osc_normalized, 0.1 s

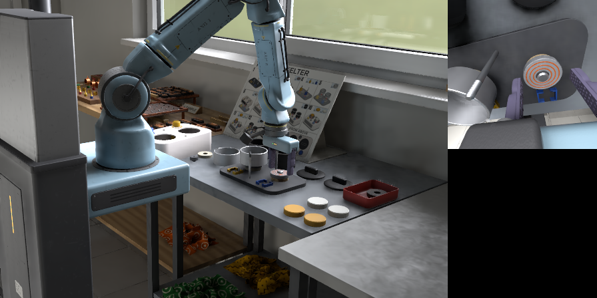R 469 -110 51, 0 0 -100, -1 -100 0, 62. Base. Camera -598 -1191 556, 61 74 -29, 78 -63 2

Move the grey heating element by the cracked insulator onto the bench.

[0.001, -0.003, -0.023, 0.000, 0.000, 0.000, -0.73, 0.000, 0.000, 0.000]
